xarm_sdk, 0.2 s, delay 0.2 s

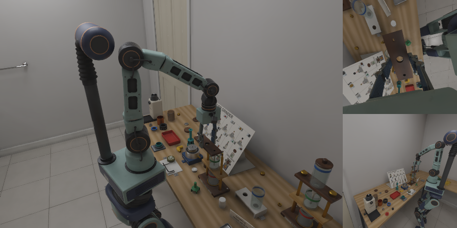R 324 -148 1080, 0 1 -100, -97 25 0, 55. Base. Camera -363 -781 1737, 53 70 -47, 78 -62 -5
arm.set_servo_cartesian([323.5, -148.5, 1079.7, 180.0, 0.3, -104.2])
arm.set_gripper_position(340)
base.move(0.0, 0.0, 0.0)

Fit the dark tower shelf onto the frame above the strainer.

arm.set_servo_cartesian([337.2, -152.0, 1078.1, 180.2, 0.3, -104.2])
arm.set_gripper_position(271)
base.move(0.0, 0.1, 0.0)
